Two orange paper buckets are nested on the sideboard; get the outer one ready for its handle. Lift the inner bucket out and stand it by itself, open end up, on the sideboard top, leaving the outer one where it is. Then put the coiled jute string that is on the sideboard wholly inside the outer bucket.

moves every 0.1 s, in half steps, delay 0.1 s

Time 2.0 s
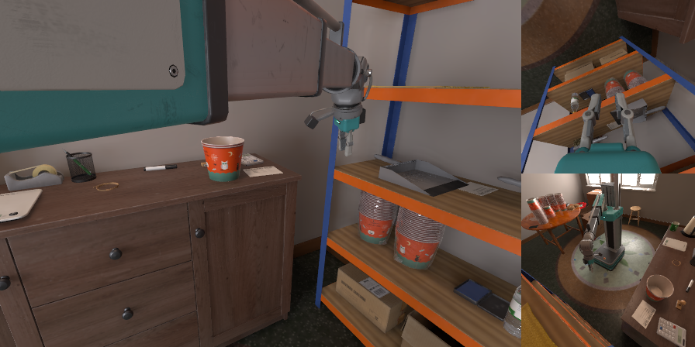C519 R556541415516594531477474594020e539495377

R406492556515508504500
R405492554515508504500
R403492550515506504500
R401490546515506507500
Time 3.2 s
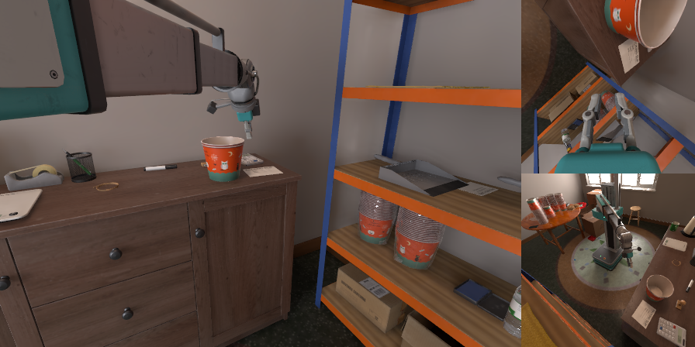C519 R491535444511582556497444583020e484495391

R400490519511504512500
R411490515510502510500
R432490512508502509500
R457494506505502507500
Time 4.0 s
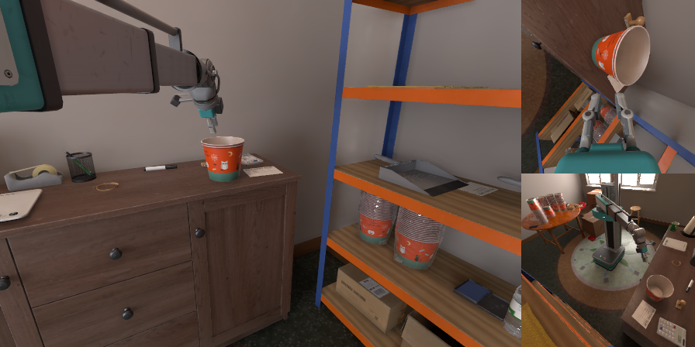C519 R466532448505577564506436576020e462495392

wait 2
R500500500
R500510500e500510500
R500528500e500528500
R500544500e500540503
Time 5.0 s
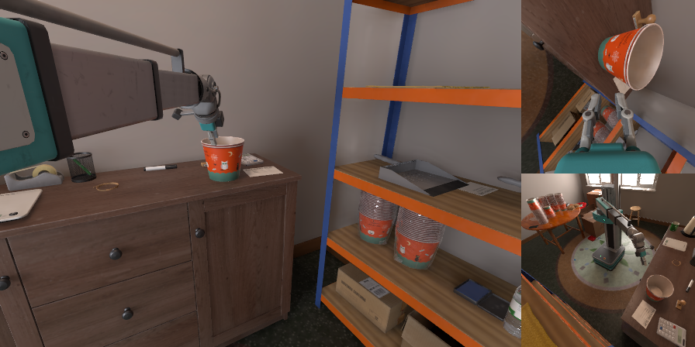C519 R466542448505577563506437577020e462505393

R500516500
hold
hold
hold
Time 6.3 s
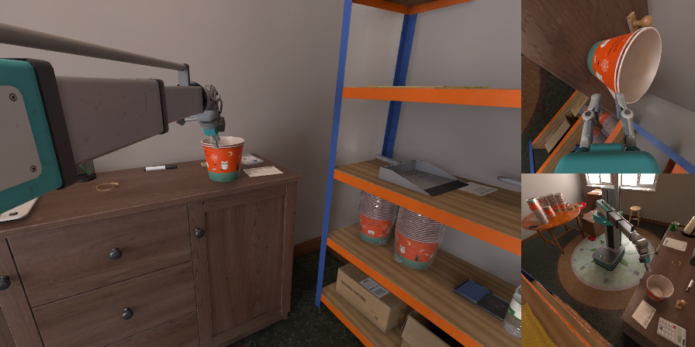C519 R465547461504576565505435575020e462510405

R499498517503500500500
R498498512
hold
hold
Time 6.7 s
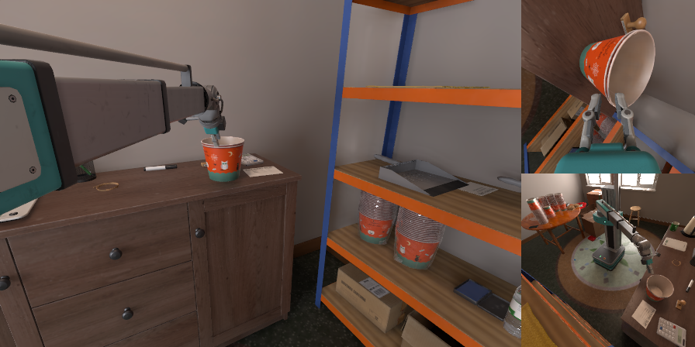C519 R464547466504574567505433574020e462510409

hold
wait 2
R500504503497500500500
R501508506492500501500
R501512511489500501500
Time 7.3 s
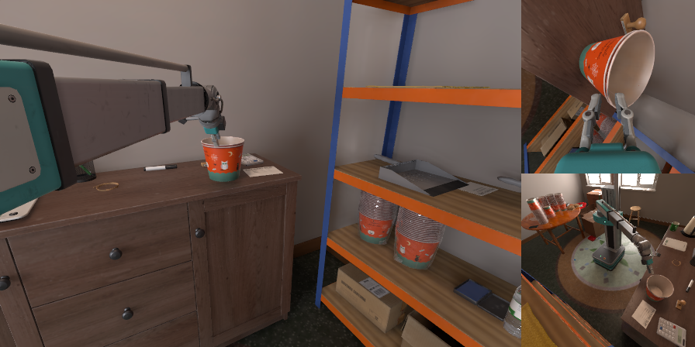C519 R464547466504575566505434575020e462510409

R500514513486500502500
R500514513484500500500
R500514510486500502500
R499510507489500501500
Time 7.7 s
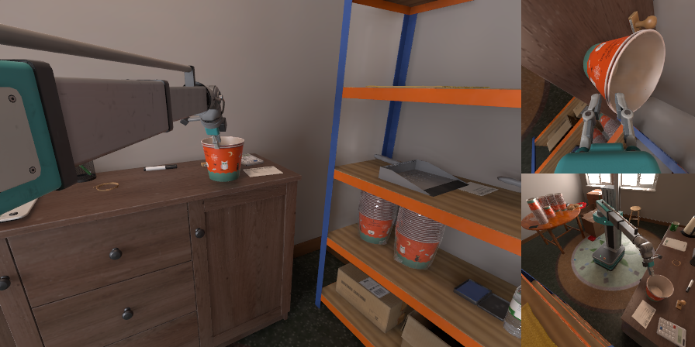C519 R465550469504581558505442581020e462510415

hold
R500502503497500500500
hold
R500500500500500500480
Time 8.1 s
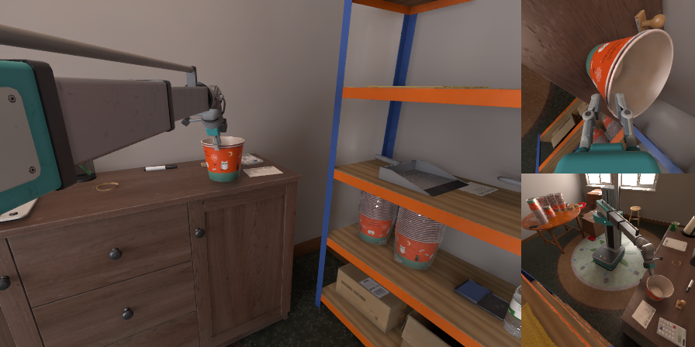C519 R464551470503584554505446584020e462510419

hold
hold
hold
hold
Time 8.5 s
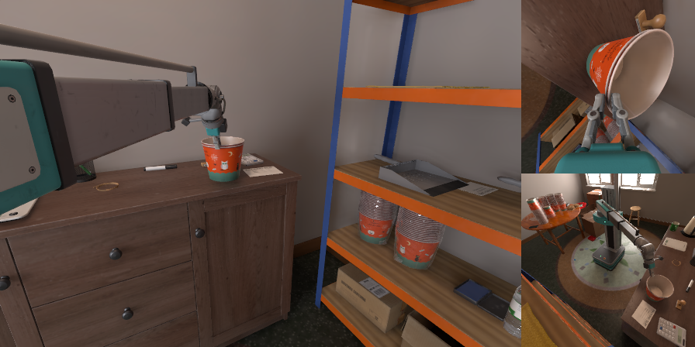C519 R464551470503584554505446584006e462510419

hold
hold
hold
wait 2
R502486514514500498500
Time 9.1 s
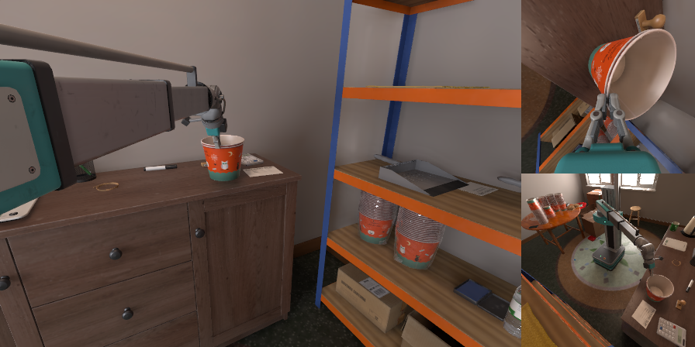C519 R464551470503584554505446584003e462510419

R503468525531500497500
R502458517538500497500
R499454502538500497500
R500450484538500497500
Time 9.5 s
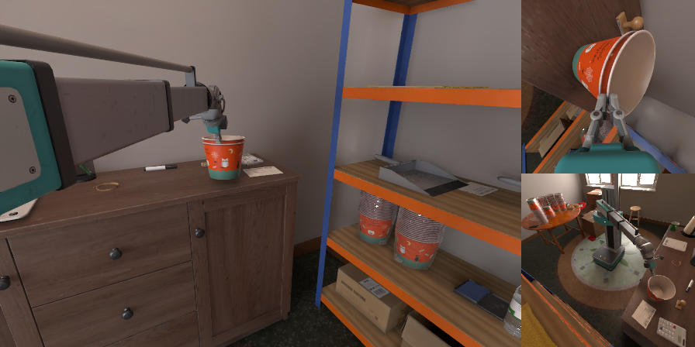C519 R465546473504573568505432573002e462510415

R497452475535500498500
R498468480521500499500
R499488494508500499500
R502498501
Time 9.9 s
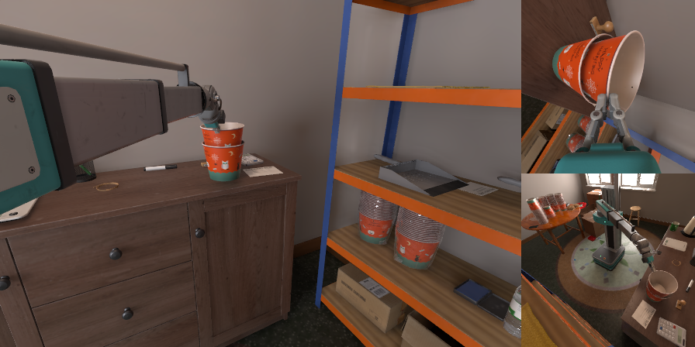C519 R464537469505556583503417555002e461510404

hold
hold
R500492500e500490500
R500476500e500476500
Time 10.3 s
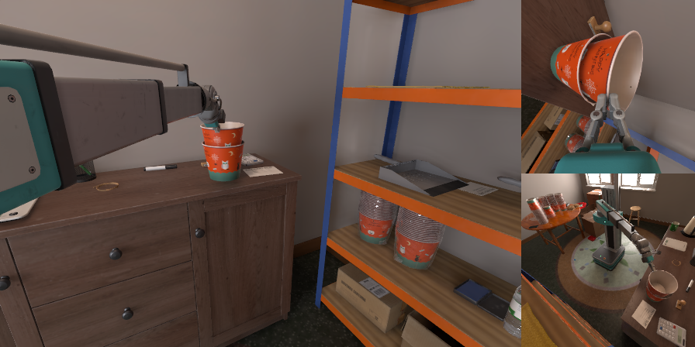C519 R465537469505555583503416555002e461510404

R500460500e500462500
R500448500e500456497
R500440500e499456494
R498444499e501456496
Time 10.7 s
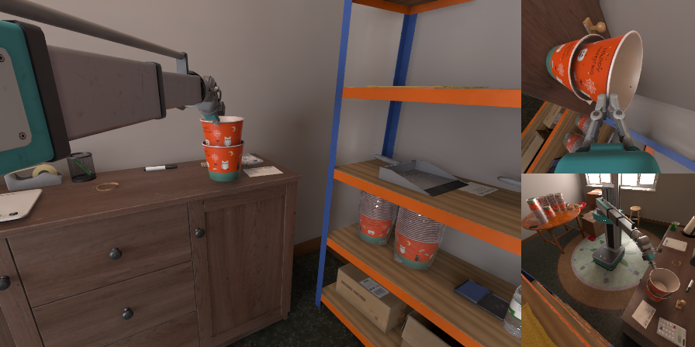C519 R465530470505555584503416555002e461503404

R498448499e501456498
R500450500e500456500
R500448500e501456498
R500452500e502456501
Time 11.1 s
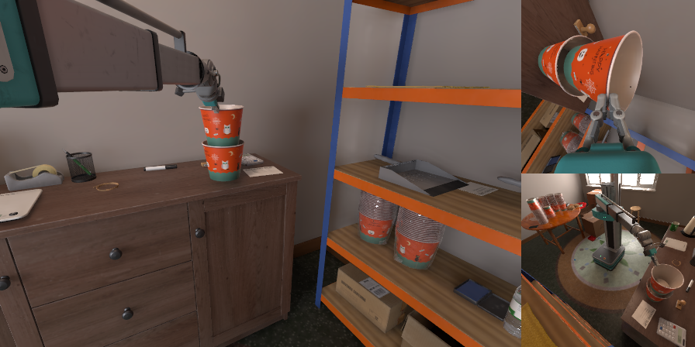C519 R464519469505554584503416554002e461493403

R500464500e502458504
R500480500e500476503
hold
hold
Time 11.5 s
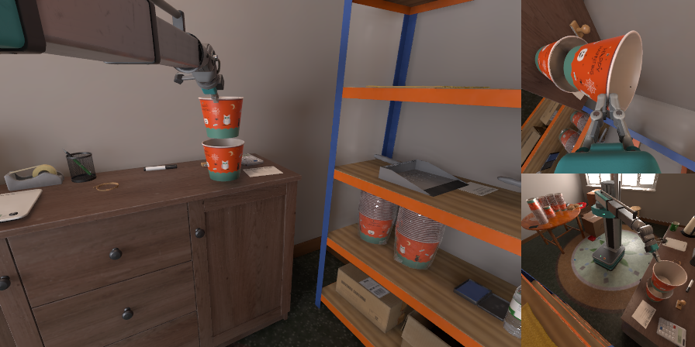C519 R464512469505555583503417555002e461485404

hold
hold
R490500497
R478500492500498500500
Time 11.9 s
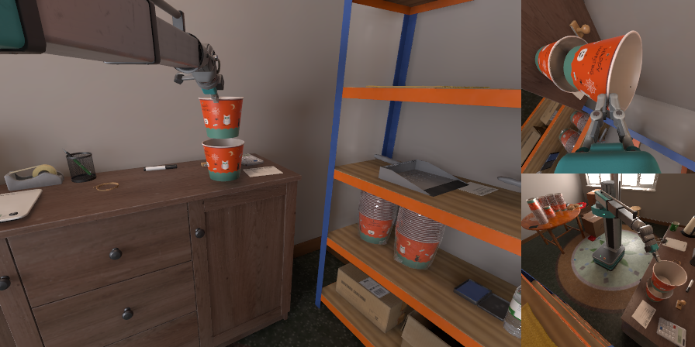C519 R464512469505555583503417555002e461485404

R457498486500494500500
R438498481500492500500
R423500474500492500500
R414500469500490500500
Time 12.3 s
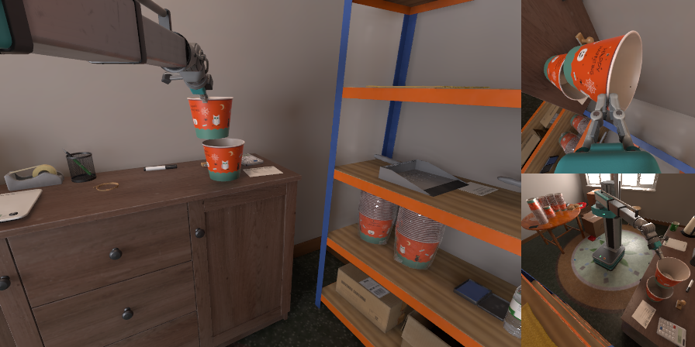C519 R454512466502555583501417555002e455485401

R411500467499490502500
R412500465499490502500
R415500462500488500500
R416500461500488500500
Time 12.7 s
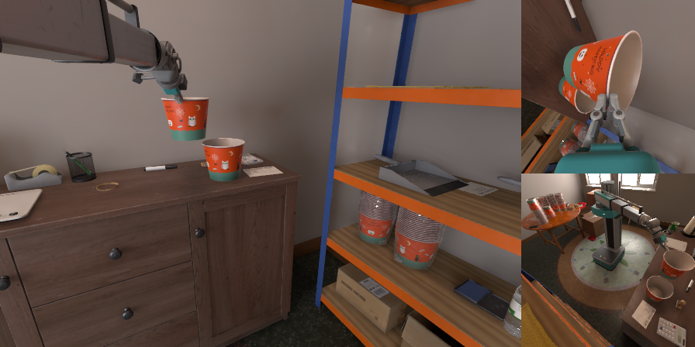C519 R435512459496555583497417555002e441485394

R430500466500492500500
R444500473499494502500
R463500483499494502500
R479500488500496500500
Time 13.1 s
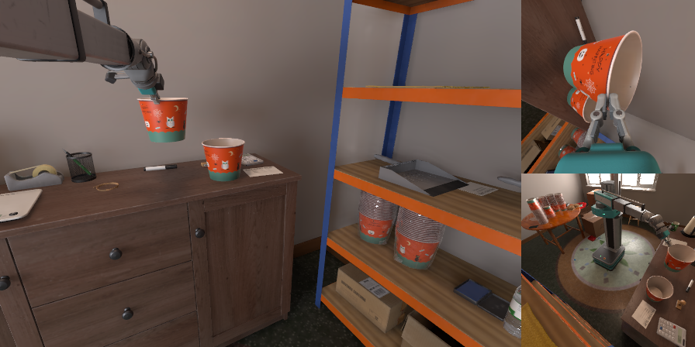C519 R421512452491556583494417555002e429485387

R491498495
hold
hold
hold
R500502500
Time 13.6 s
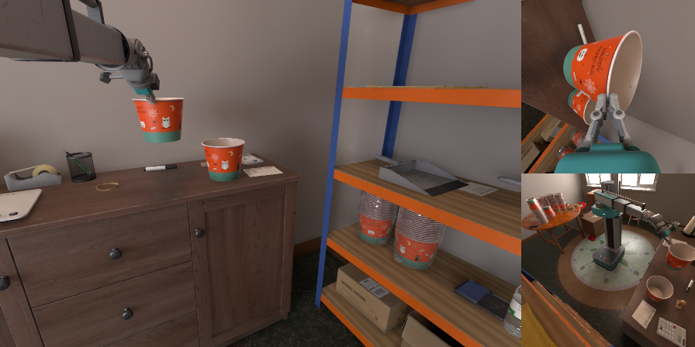C519 R418512451489556582493417555002e427485386

R500510500e500512500
R500524500e501526498
R500538500e501538498
R500546500e502542501
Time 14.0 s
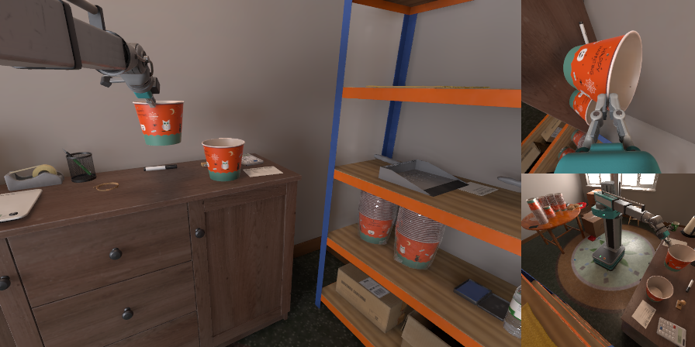C519 R418516451490556582493417555002e427487386

R501554498e500544503
R500556500e499544504
R500556500e500544503
R500550500e502544501
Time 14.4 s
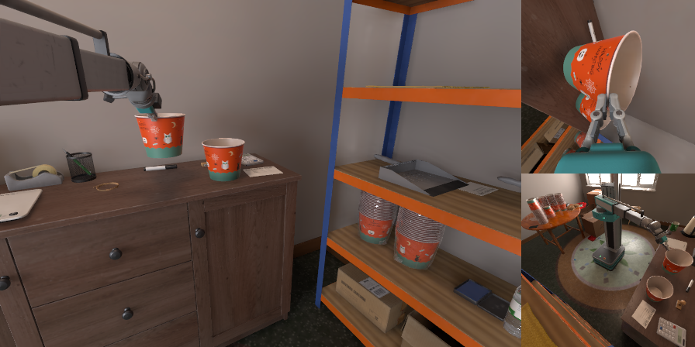C519 R418527451490557581493418557002e427497387

R500552500e500544500
R500550500e500544500
R500550500e500544500
R501550498e500544500
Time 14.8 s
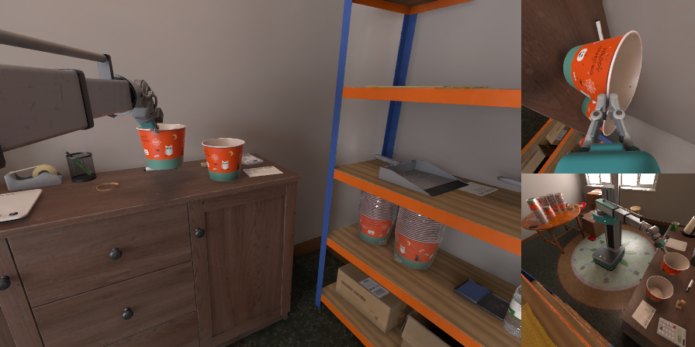C519 R418537451490557581493418557002e427507387

R500550500e500544500
R500550500e500544500
R500550500e500544500
R500548500e500544500
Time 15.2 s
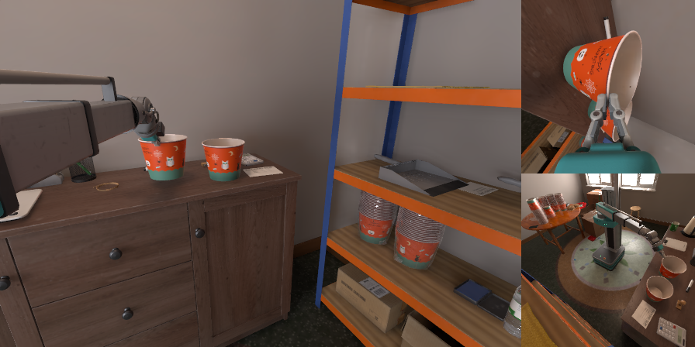C519 R419547451490557581493418557002e427517387

R500538500e501544496
R500526500e501530496
hold
hold
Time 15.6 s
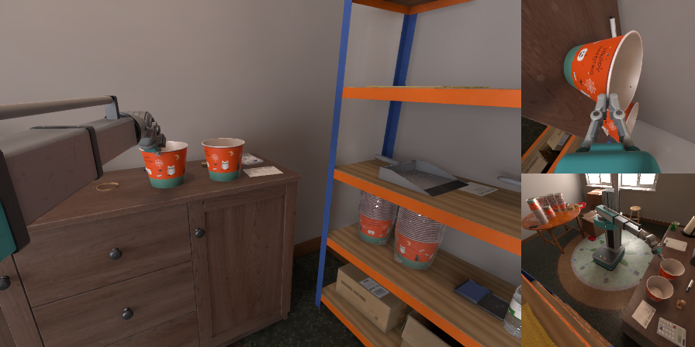C519 R419553451489555583493417555002e427526386

hold
hold
R500500500500500500514
hold
hold
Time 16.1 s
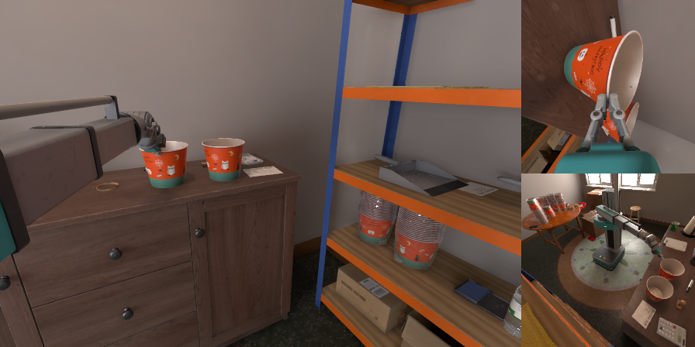C519 R419553451490556582493417555003e427526386

hold
hold
hold
hold
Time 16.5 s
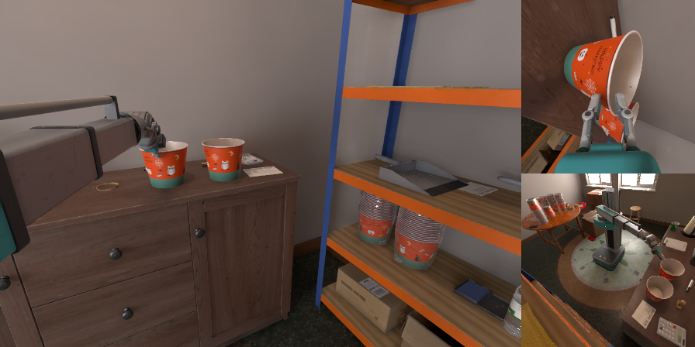C519 R419553451490556582493417555020e427526386

hold
R500500484500498497500
R497500469501494493500
R487500462501488486500
R478500467503480477500
R472500477503476471500
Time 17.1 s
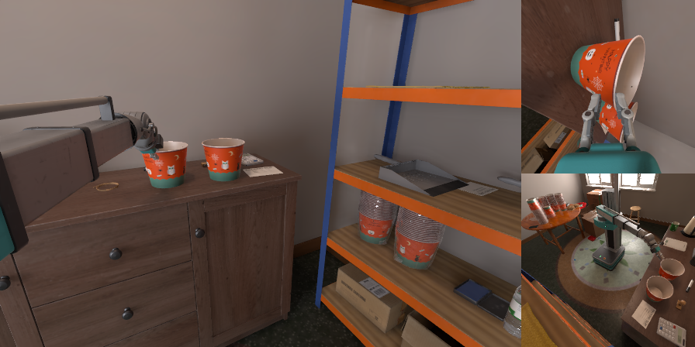C519 R417553446489556582486417554020e427526381

R470502486504476470510
R471502492504476470500
R471502495503478471500
R468502498503478471500
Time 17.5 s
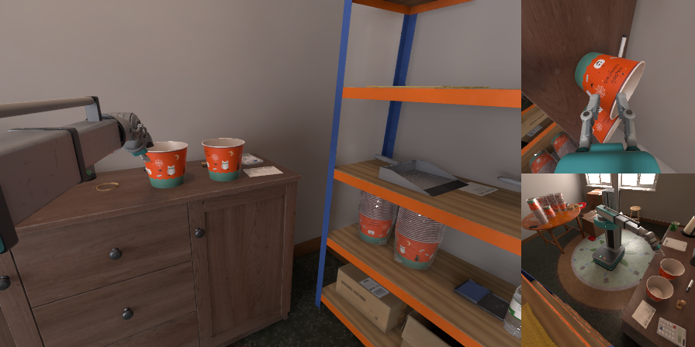C519 R411554442487556582459422547027e422526378

R467502499503476471500
R469502501503476471500
R469502501503476471500
R468502502503476471500
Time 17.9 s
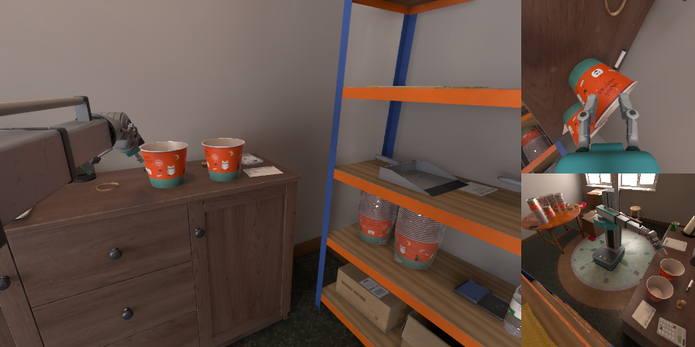C519 R404554442485558580435433536030e417526378

R468504502503474471500
R468504502503474471500
R468504502504476473500
R468504502501476473500
